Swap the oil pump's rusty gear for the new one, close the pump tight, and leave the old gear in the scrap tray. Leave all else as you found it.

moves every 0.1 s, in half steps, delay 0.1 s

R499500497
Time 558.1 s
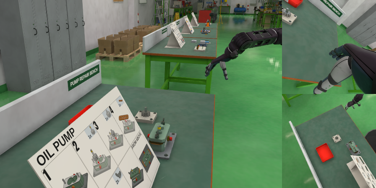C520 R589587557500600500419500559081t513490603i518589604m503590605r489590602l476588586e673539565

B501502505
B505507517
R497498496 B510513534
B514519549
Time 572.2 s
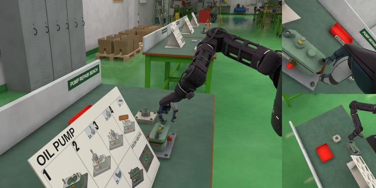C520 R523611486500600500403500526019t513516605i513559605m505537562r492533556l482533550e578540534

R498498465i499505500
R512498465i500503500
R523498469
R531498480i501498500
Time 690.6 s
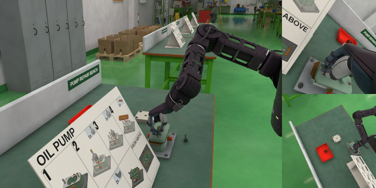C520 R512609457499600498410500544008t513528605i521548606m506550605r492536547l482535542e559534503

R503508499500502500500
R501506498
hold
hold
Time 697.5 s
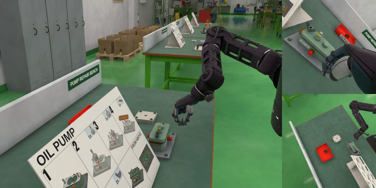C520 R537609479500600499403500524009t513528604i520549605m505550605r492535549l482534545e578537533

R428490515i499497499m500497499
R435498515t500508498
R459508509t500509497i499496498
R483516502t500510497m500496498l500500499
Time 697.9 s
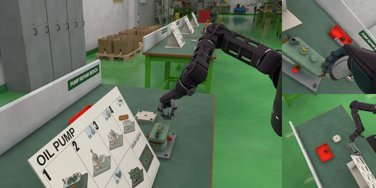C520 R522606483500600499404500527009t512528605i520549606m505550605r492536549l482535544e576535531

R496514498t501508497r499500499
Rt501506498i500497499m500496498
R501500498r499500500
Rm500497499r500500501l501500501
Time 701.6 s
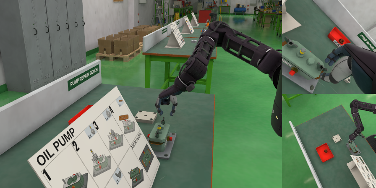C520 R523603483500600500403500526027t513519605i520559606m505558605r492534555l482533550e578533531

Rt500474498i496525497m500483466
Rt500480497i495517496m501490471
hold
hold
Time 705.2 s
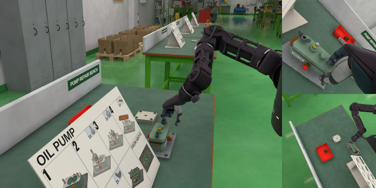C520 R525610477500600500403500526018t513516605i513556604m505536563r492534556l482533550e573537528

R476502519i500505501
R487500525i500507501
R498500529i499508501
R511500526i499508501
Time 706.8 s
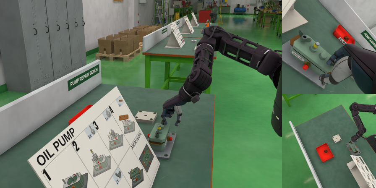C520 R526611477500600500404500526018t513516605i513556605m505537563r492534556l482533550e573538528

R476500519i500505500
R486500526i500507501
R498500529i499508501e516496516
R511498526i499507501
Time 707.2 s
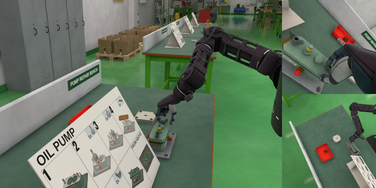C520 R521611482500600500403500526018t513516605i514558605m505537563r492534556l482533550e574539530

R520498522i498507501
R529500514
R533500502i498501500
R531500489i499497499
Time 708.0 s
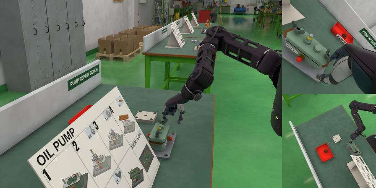C520 R530611483500600500404500526024t513516605i511569605m505537563r492534556l482533550e578538534

Ri502490499
Ri502491499
R502498488
R502500476
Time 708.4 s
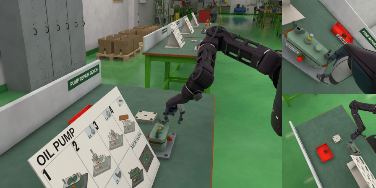C520 R530611483500600500404500526020t513516605i512561605m505537563r492534556l482533550e578538534

R496500470
R487500470i501497500
R477500476e480498478
R471502486i501500501e486496483
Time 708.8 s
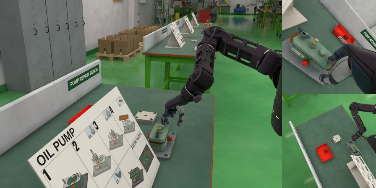C520 R528611478500600500404500526018t513516605i513557604m505537563r492534556l482533550e574538530

R470502502i501504501
R472500514i500506501
R480500524i500507501
R492500527i499508501
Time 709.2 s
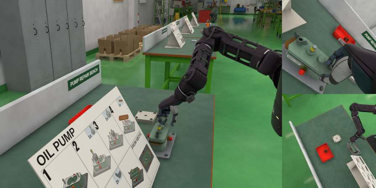C520 R522611479500600500403500526018t513516605i514557605m505537563r492534556l482533550e573538528

R504500527i499507500
R516498525i499507500
R524498518i498506500
R532500508
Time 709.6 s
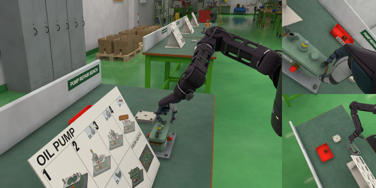C520 R524611485500600500403500526023t513516605i514567606m505537563r492534556l482533550e578539533

R532500495
R529500484i499496500
R523500474i499493500e489492487
R513500468i500490499
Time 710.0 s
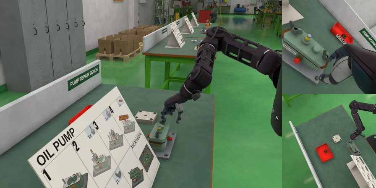C520 R529611484500600500403500526025t513516605i511572606m505537563r492534556l482533550e578539534

R500500466i501488499
R488500464i502488499
R475502471
R470502484i501495500
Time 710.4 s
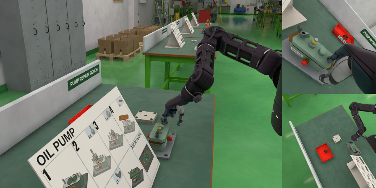C520 R528611479500600500404500527020t513516605i512560605m505536563r492534556l482533550e574538530

R470502500i501499500
R473500513i501503501
R480500524i500506501
R492500527i500507501
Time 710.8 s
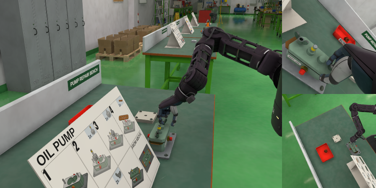C520 R522611479500600500403500526017t513516605i514555604m505537563r492534556l482533550e573539528

R503500529i499508501
R513500526i499507501e522494519
R525498521i498506501
R535498510i498503500
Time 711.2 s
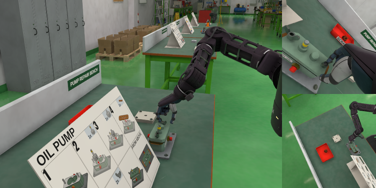C520 R524611485500600500403500525022t513516605i514566606m505537563r492534556l482533550e578538533

R537498499
R531498489i499496499
R521498482i499493499
R514498474i500491499
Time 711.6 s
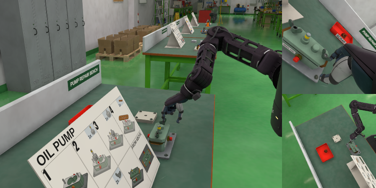C520 R529611485500600500403500526025t513516605i512571605m505537563r492534556l482533550e579538535

R508498473i501489500
R502498471i502487500
R497498471i502486499
R500498470i503485499
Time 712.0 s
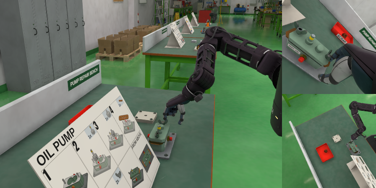C520 R530611482500600500404500528024t513516605i511569606m505537563r492534556l482533550e576538532

R504498472i503485498
Ri503484498
Ri504483498
Ri504483498
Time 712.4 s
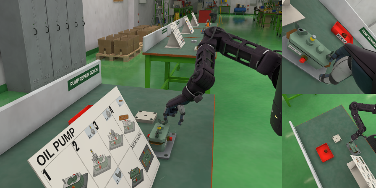C520 R530611481500600501404500529024t513516605i511568605m505537563r492534556l482533550e575538531

Ri504482498
R501498482i504481497
R501498494i504480497
R501492503i504481497e520490518
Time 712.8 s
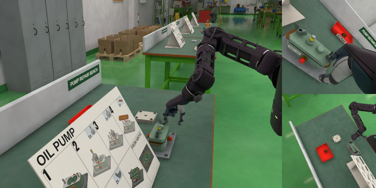C520 R530611481500600500404500529022t513516605i511565605m505537563r492534556l482533550e575538531

R503482506i504484497
R497472496i503492498
R484466475i499508502
R470470450i498514503
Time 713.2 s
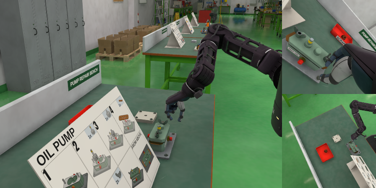C520 R529607481500600500403500526013t513516605i516548602m505537563r492534556l482533550e578536532

R461482424i497513503
R458492414e443492424
R457494415i499503500e450490420
R466496429e464484428
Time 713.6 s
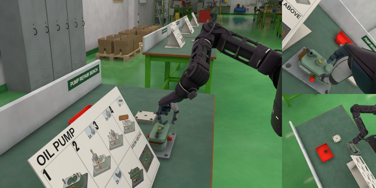C520 R521604466500600500403500526020t513516605i513562606m505537563r492534556l482533550e569533520

R478498449e479482443
R487498470e489490467
R494498485
hold
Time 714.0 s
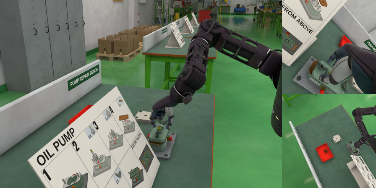C520 R516603457500600500403500526021t513516605i513562605m505537563r492534556l482533550e563530508

hold
R498512504
R495524509
R496530507
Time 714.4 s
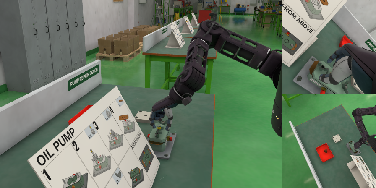C520 R515605457500600500403500526021t513516605i513562605m505537563r492534556l482533550e562531508

R500530504
R511518506
R522506510
R531500506
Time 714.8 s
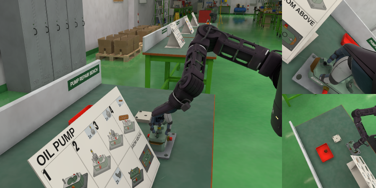C520 R516610459500600500403500526021t513516605i513562605m505537563r492534556l482533550e561535509

R532498495
R529500484e499490490
R523500474i500495500
R513500468i501493500
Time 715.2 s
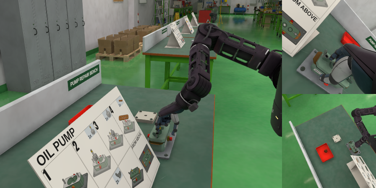C520 R522610457500600500403500526024t513516605i512568605m505537563r492534556l482533550e562533509

R502500467i501491500
R489500469i502491500
R479500472
R472502485
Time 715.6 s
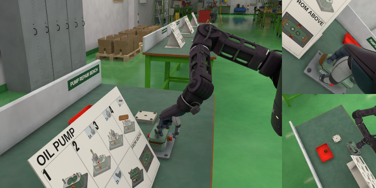C520 R521610453500600500404500527020t513516605i512560605m505536563r492534556l482533550e560534505

R470502497i502499500
R471502512i501503500
R477500522i500505500
R489500528i500507500
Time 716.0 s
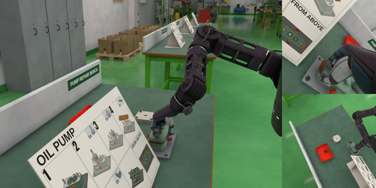C520 R515610453500600500403500526017t513516605i514555605m505537563r492534556l482533550e559535504

R502500530i499508500e512496525
R513500526i499508501e513492523
R523498521e512492520
R530498512i499503500e508492514
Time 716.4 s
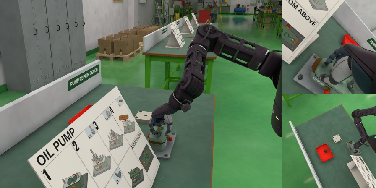C520 R516610459500600500403500526023t513516605i514566606m505537563r492534556l482533550e562535509

R534500500i499500500e504494505
R532500488i499497500e499496493
R524500477i498493500
R514500469i499490499
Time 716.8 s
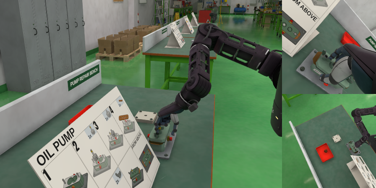C520 R521610458500600500403500526026t513516605i513572606m505537563r492534556l482533550e562534510

R505502466i500488499
R491502466i502488499
R479502463i502489499
R472502480
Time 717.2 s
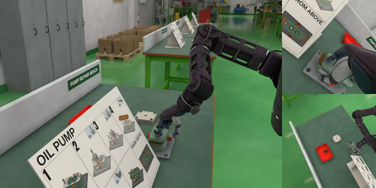C520 R521611453500600500404500527020t513516605i512561605m505537563r492534556l482533550e560534505

R471502495
R473502513i500502501
R477500522i500505502
R487500527i500507502e508496518
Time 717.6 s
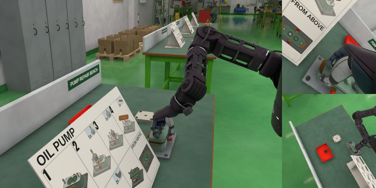C520 R515611453500600500403500526017t513516605i513554604m505537563r492534556l482533550e559536504

R500500530i500507501e511492522
R515498526i499507501
R524498522i498506500
R530500512i498504500
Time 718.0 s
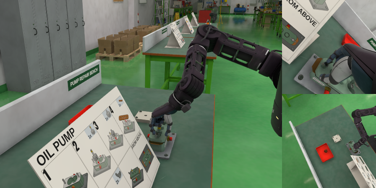C520 R516611458500600500403500526021t513516605i514563606m505537563r492534556l482533550e561535508

R533500502
R524500497i499497500
Ri499494499
Ri500492499
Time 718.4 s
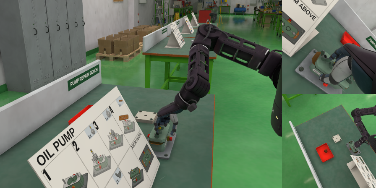C520 R521611459500600500403500526024t513516605i512569606m505537563r492534556l482533550e562534511

Ri500492499
Ri501492499
R507498492i501492500
R514498483i501492500
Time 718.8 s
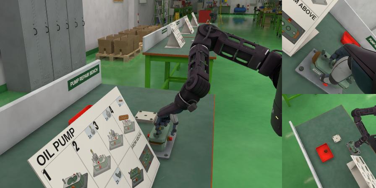C520 R521611459500600500403500526022t513516605i512565605m505537563r492534556l482533550e562534511

R516500475
R509500466i501492499
R498500465i502493499
R487500470
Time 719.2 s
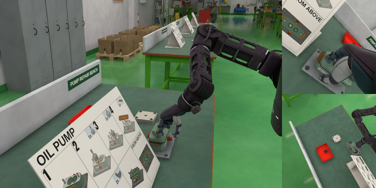C520 R522611454500600500404500526020t513516605i512560605m505536563r492534556l482533550e560535506

R478500477e492500477
R470502488i501500500
R468502501i500504501
R472502514i500506501
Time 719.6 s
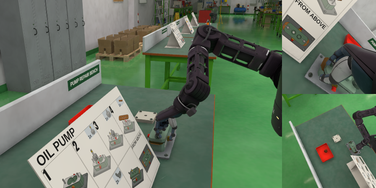C520 R518611452500600500403500526017t513516605i514554604m505537563r492534556l482533550e559535503

R480500524i500508501
R492500527i499509501
R504500530i499508501
R516498525i498507501
